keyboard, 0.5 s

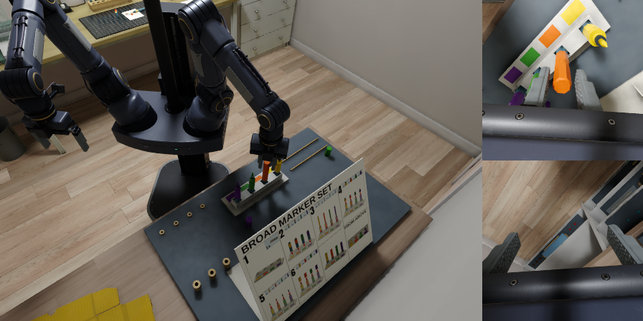R -517 649 564, 0 100 0, 100 0 -9, 110. L 95 736 562, 1 100 1, 98 -1 -19, 31. Base. Camera 1726, 1 78 62, 100 -2 0

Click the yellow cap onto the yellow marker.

L> r25 w4 j1
